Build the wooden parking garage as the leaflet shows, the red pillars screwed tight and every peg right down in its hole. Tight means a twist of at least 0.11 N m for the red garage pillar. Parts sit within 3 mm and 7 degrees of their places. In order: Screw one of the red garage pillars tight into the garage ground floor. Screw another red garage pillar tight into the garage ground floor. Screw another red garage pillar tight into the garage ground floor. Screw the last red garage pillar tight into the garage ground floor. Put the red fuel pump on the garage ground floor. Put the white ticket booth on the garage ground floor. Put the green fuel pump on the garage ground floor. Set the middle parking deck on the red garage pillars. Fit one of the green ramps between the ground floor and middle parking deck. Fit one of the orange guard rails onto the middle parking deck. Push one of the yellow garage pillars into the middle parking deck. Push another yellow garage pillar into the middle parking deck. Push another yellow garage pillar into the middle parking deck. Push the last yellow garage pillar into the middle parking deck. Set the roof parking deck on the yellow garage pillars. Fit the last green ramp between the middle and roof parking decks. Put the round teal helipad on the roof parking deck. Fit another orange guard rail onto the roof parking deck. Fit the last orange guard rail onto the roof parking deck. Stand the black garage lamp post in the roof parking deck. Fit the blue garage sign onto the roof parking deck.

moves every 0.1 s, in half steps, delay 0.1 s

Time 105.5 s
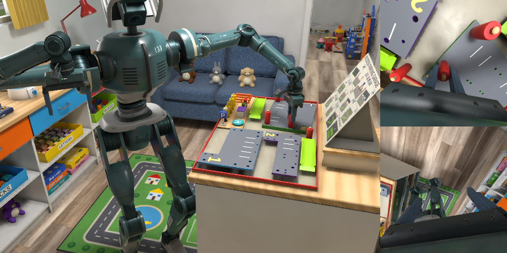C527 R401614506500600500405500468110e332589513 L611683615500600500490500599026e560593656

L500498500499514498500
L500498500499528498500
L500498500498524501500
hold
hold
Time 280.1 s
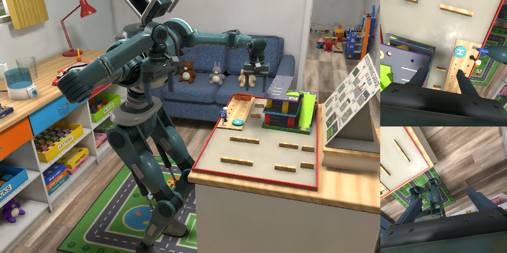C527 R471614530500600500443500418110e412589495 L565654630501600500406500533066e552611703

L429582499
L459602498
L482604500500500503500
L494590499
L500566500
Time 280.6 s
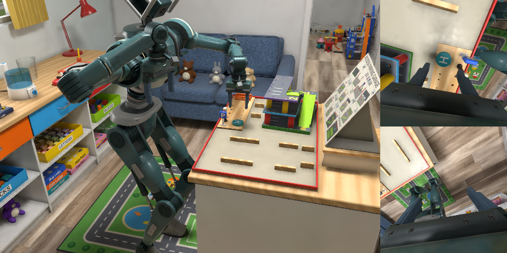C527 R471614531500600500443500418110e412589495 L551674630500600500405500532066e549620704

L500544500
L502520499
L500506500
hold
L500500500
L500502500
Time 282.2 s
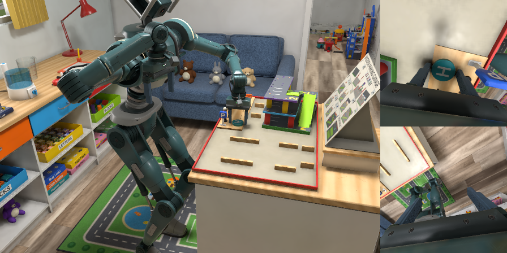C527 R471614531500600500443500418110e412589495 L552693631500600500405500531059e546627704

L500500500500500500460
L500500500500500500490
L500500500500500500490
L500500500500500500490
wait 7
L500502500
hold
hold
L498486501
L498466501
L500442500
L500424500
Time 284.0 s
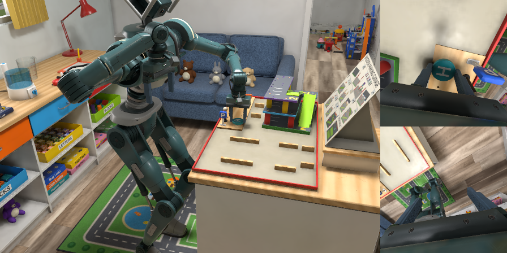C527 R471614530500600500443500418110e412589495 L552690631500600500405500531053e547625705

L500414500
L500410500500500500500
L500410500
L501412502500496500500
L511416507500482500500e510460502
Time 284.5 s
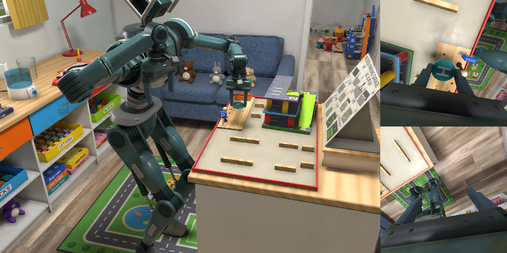C527 R471614531500600500443500418110e412589495 L552668631500600500405500531053e550617706

L523424512500466500500
L537448519500448500500
L543474524501434502500
L547490526498428501500
L550494526500428500500
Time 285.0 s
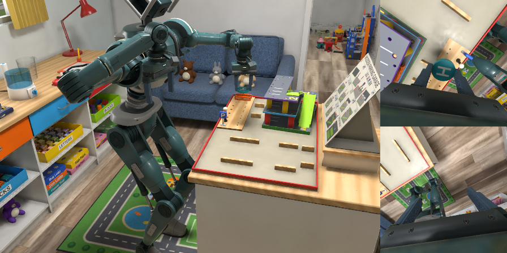C527 R471614531500600500443500418110e412589495 L558651634500600500400500495053e550610708

L550496526500428500500
L549496524500426500500
L547498526500426500500
L547496526500428500500
L547496526500428500500
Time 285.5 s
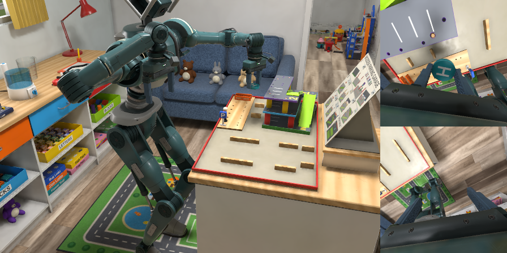C527 R471614530500600500443500418110e412589495 L571650641500600500425500433053e549609711

L547496526500428500500
L549496527500428500500
L550496526502428499500
L549496524502426499500
L548496523500428500500
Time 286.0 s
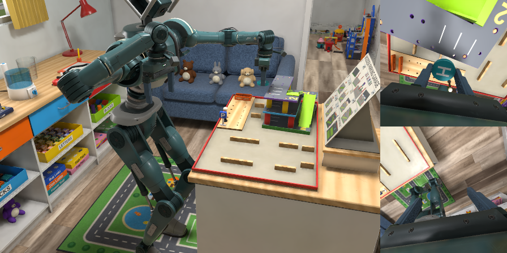C527 R471614531500600500443500418110e412589495 L584649648500600500483500401053e548608712

L547496526500428500500
L547496526500428500500
L547496526500428500500
L547496526500428500500e506490492
L547496526500428500500
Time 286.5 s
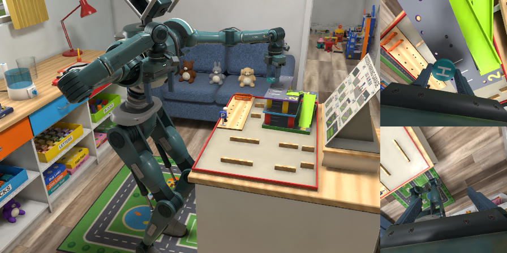C527 R471614531500600500443500418110e412589495 L598648656499600500553501415053e550607710

L547496526500428500500
L542498522500436500500
L535500517502446499500
L523512512502466499500
L512522505499484498500
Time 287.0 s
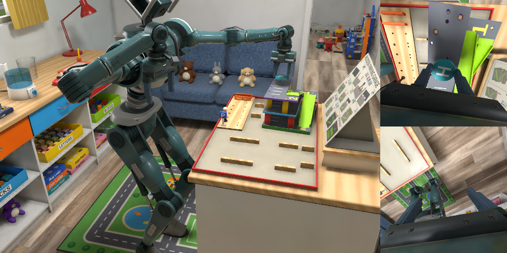C527 R471614531500600500443500418110e412589495 L608648661499600500589501455053e551607707

L504520502
hold
hold
hold
L499502498
L497506497
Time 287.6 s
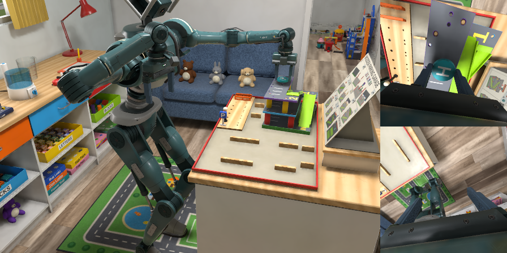C527 R471614530500600500443500418110e412589495 L610651662500600500592500462053e551608707

L499512496
L500518497
L500520500
L500520500
L499518498
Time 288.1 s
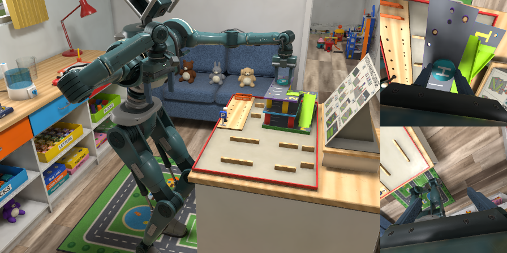C527 R471614530500600500443500418110e412589495 L610654661500600500592500461053e551609707

L499506498
hold
L500504500
hold
hold
L500500500500500500514
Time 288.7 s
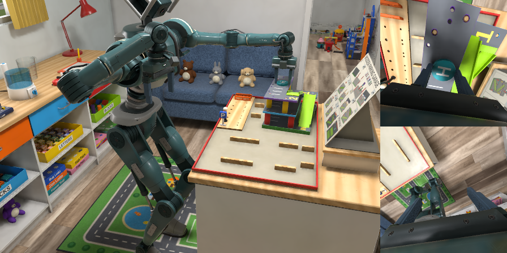C527 R471614530500600500443500418110e412589495 L610655661500600500592500461053e551610707

L500498500
L500484500
L500466500
L498444501500502500500
L495432504500504500500
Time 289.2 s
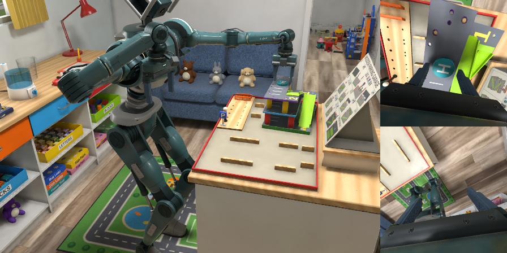C527 R471614531500600500443500418110e412589495 L610651661500600500592500461067e551608707

L484438521500518500500
L471460543500538500460
L456500566500554500460
L448538575500564500460
L445558580500568500468
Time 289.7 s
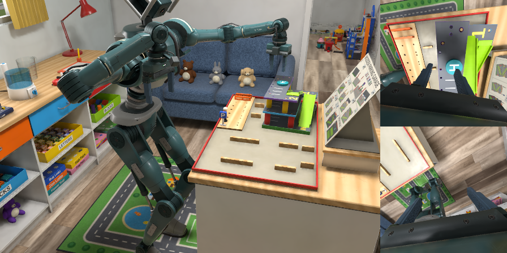C527 R471614530500600500443500418110e412589495 L602642672500600500576500435048e547604715

L445562577500566500500
L445562577501566502500
L446562576501568502500
L446564579500568500500
L446564579500568500500
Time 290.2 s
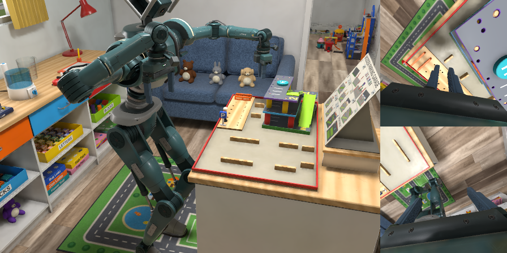C527 R471614530500600500443500418110e412589495 L588659692500600500524500403021e529603735

L446562576500566500500
L450560571500562500500
L461560556500548500500
L474558537500532500500
L489550517500518500500
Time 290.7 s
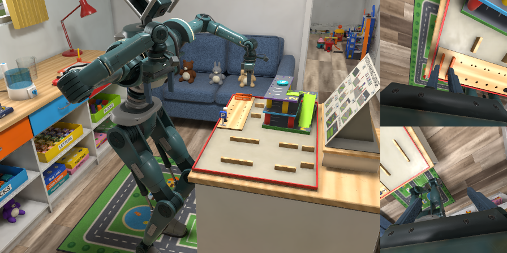C527 R471614531500600500443500418110e412589495 L575675710500600500473500404021e514594744

L497536505
L500520500
hold
hold
hold
L500510497500498500500
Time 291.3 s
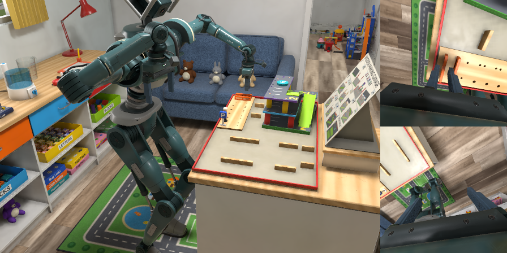C527 R471614531500600500443500418110e412589495 L574681711500600500468500405021e515595744

L499524496
L497538497499498498500
L499544498
L499538498500498500500
L499528498
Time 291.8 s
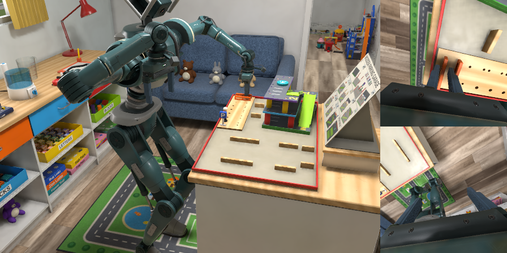C527 R471614531500600500443500418110e412589495 L574690711500600500469500405021e517598742

L500514500
hold
hold
L500500500502500499479
hold
L500500500500500500500
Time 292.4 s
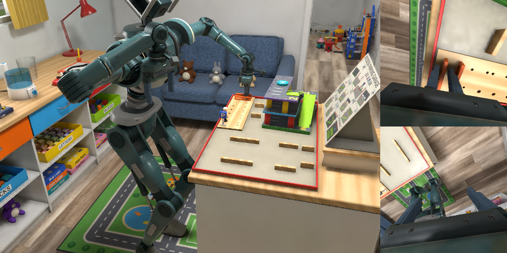C527 R471614531500600500443500418110e412589495 L574692711500600500470500405020e518599742

hold
hold
hold
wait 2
L500482500
L502462496500496500500
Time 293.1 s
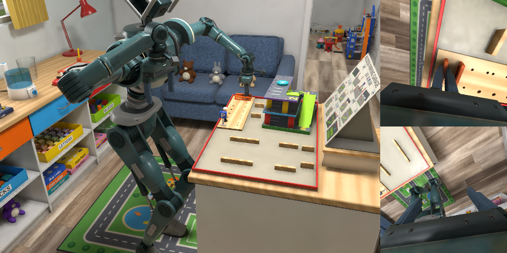C527 R471614531500600500443500418110e412589495 L574692711500600500469500405007e518599742

L514446483500480500500
L526436465500462500500
L539428449498444501500
L546422440498432501500
L551422434498424501500
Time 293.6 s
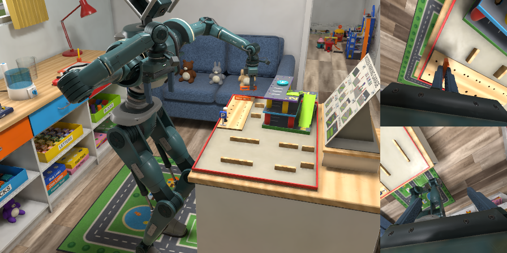C527 R471614531500600500443500418110e412589495 L582674701500600500508500400007e521600740

L551422434500422500500e554520465
L551422434500424500500e556518458
L553418435500424500500e561516449
L550422435500424503500e563512442
L550426435500426500500
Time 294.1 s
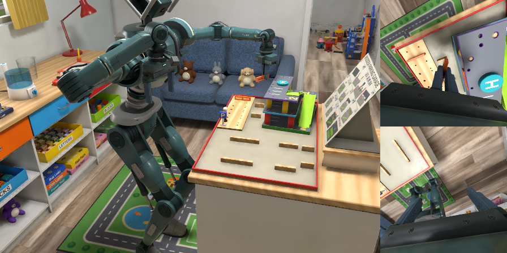C527 R471613531500600500443500418110e412588495 L594654685500600500565500424007e533604732

L543452443500434500500
L535480455500448500500
L519512476500470500500
L506528492
L500524500
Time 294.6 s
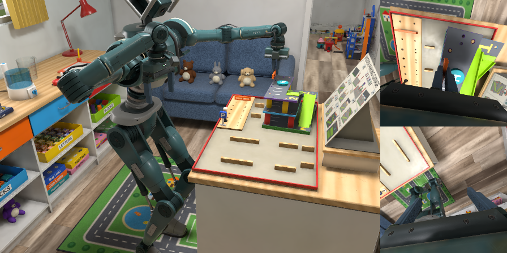C527 R471614530500600500443500418110e412589495 L603649673500600500592500461007e544606718

hold
hold
hold
L501502502500498500500
L501508502500496500500
L500516500
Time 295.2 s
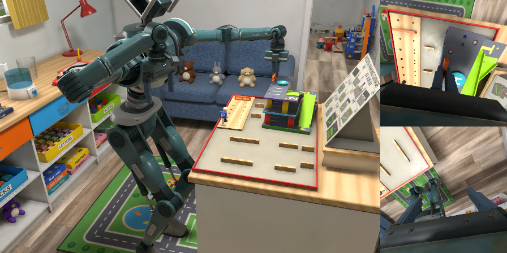C527 R471614531500600500443500418110e412589495 L603651674500600500592500462007e544607719

L500520500
L500520500
L500520500
L500516500
L500512500
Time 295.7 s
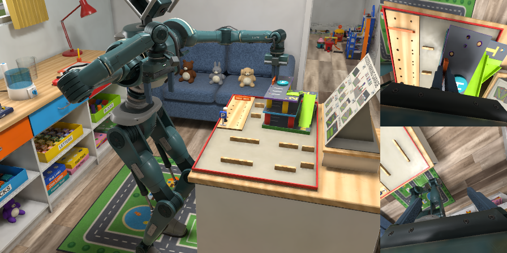C527 R471614530500600500443500418110e412589495 L603655674501600500592500462007e544608719

hold
L500508500
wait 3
L500502500500500500514
L500500500
L500486500
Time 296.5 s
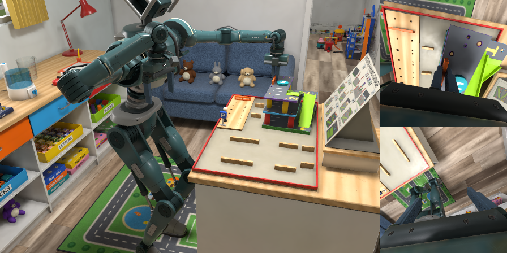C527 R471614531500600500443500418110e412589495 L603655673500600500592500462018e544608719

L497466503498502501500
L489446509498512501500
L477446519500526500500
L460484533500548500500
L443528545500566500500
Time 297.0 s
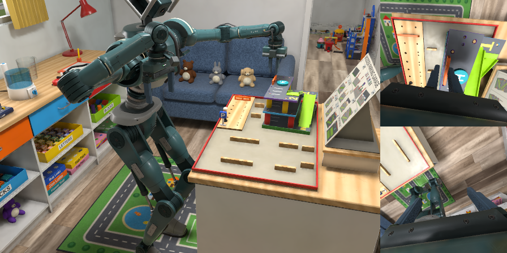C527 R471614530500600500443500418110e412589495 L600645676500600500586500450021e543605721

L439558551500574500500
L436568551500576500500
L436574551500578500500
L436574551500578500500
L436572554501578502500
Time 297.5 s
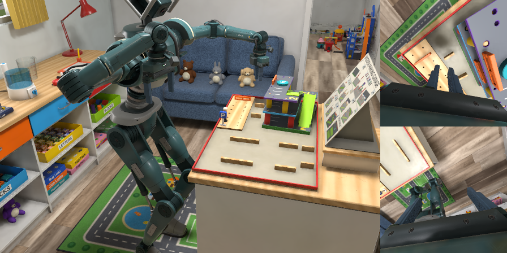C527 R471614530500600500443500418110e412589495 L583661690500600500535500406021e527602736

L437570553501576502500
L443564547500568500500
L452556540500558500500
L469546526500540500500
L482536513500522500500
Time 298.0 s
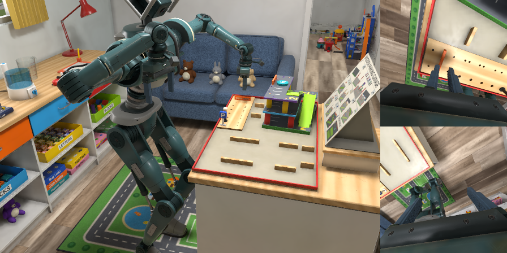C527 R471614531500600500443500418110e412589495 L568678702499600500475500403021e514594744

L494520505
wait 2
L500500500
L500502500
L501512502
L503524500
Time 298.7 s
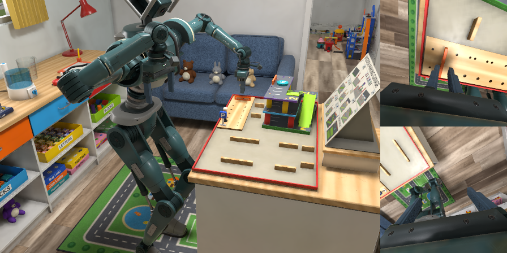C527 R471614530500600500443500418110e412589495 L567682703499600500469500405021e514594744

L503536500499500498500
L503542500
L501538502
L500528500
L500514500
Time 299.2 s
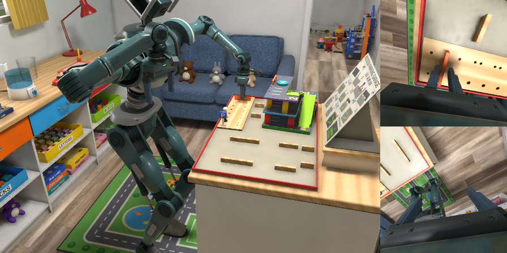C527 R471614531500600500443500418110e412589495 L567691703500600500469500405021e517598743

L500504500
hold
L500500500500502500479
hold
L500500500500500500500
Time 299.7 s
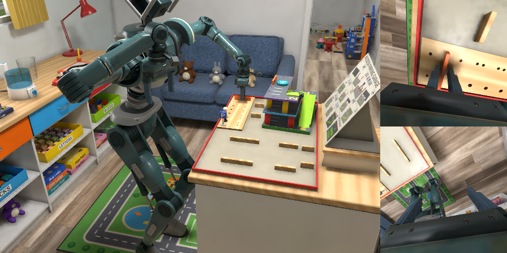C527 R471614531500600500443500418110e412589495 L567692703500600500469500405015e517598743

hold
hold
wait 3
L499484498
L502468496500498500500
L507452481500488500500
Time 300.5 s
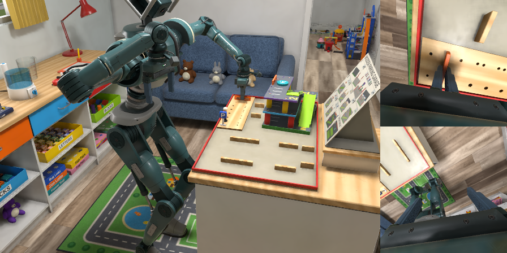C527 R472614531500600500443500418110e412589495 L567690703500600500469500405007e516597743

L513444466500474500500
L523436444500458500500
L530432430498446501500
L533430421498440501500
L534430419500438500500
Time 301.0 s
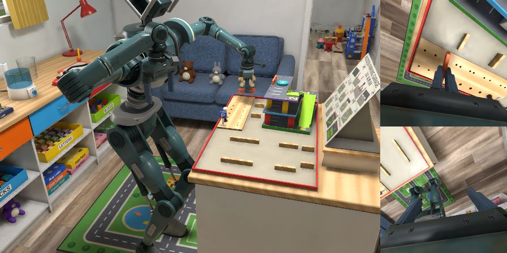C527 R471614531500600500443500418110e412589495 L572676692500600500497500400007e519599741

L534430419500438500500e559528456
L534430419500438500500e563520450
L534430419500438500500e565516443
L534430419498438501500e565514435
L534430419498438501500e563508429
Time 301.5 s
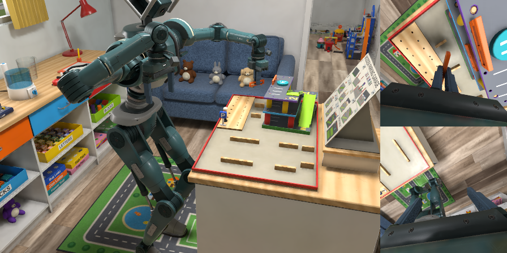C527 R471614531500600500443500418110e412589495 L581657671501600500551500414007e535606730

L534432419500438500500e562498422
L532442423500442500500e555496423
L529460429500446500500e544488432
L520500449500462500500e525490458
L512536471500478500500e509500482
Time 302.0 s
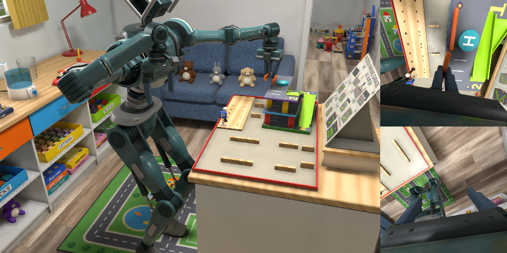C527 R471614530500600500443500418110e412589495 L590642650500600500588500453007e550605710

L507548489e499512498
L503540497e497512503
L500520500499500498500e497512503
Le498506501
L498500501
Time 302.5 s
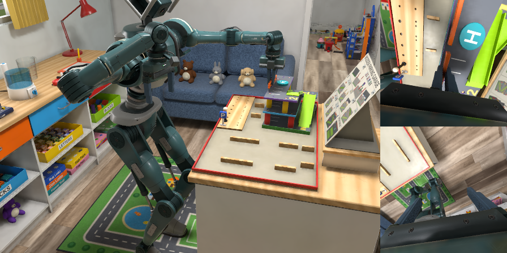C527 R471614530500600500443500418110e412589495 L592650646500600500592500462007e551607708

hold
hold
L501504502
L502506506
L504508507
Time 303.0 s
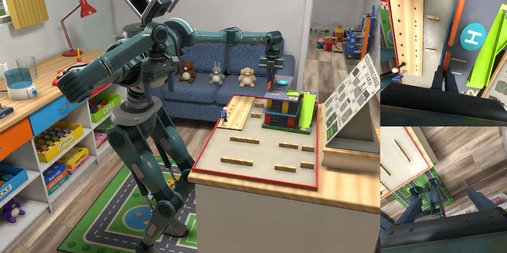C527 R471614530500600500443500418110e412589495 L592651646500600500592500462007e551607708

L504510507
L501514504
L500516503
L500518500498500501500
L500518500
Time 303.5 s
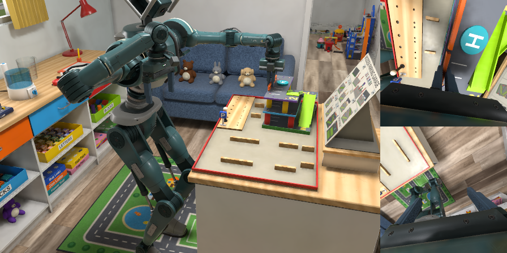C527 R471614530500600500443500418110e412589495 L592654648500600500592500462007e550608709

L500518500
L500520500
L500516500501500502500
L500512500
L500510500
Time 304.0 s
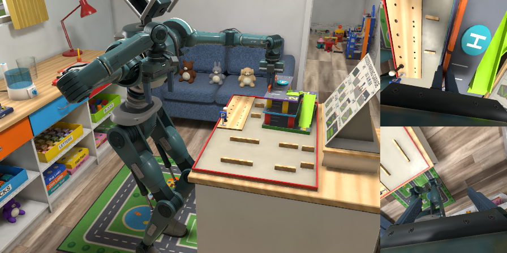C527 R471614531500600500443500418110e412589495 L592655648500600499592500462007e550609709

L500508500
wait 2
L500502500500500500514
hold
L500488500
L497470500
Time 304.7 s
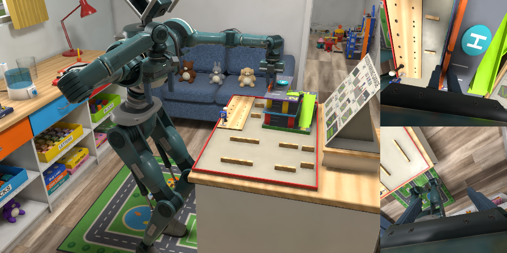C527 R471614530500600500443500418110e412589495 L592655648499600499592500462021e550609709

L486458499502504499500
L468458496502510499512
L441482492500520500500
L419512490501526502500
L405534486501530502500
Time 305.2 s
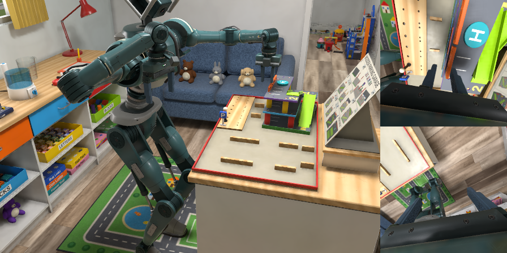C527 R471614530500600500443500418110e412589495 L585647647500600500589500455033e549607711

L399540485500534500500
L396542485500534500500
L396542485500534500500
L398542484501532502500
L402542486501532502500
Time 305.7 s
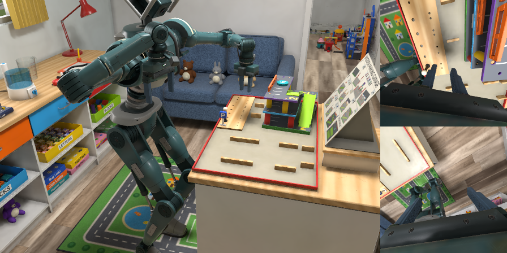C527 R471614531500600500443500418110e412589495 L559657643501600500572500430033e545611716

L413538487498530501500
L427532488498524501500
L452528493500514500500
L477526498500508500500
L494516499
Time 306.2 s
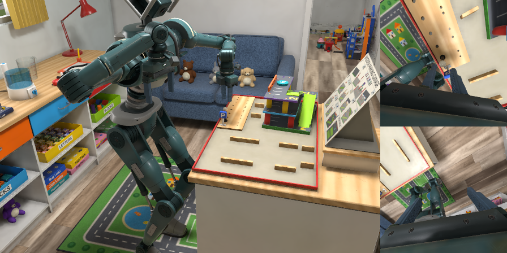C527 R471614531500600500443500418110e412589495 L538667640501600500554500416033e545617714

L500506500
hold
hold
L502514499e502498499
L502530499
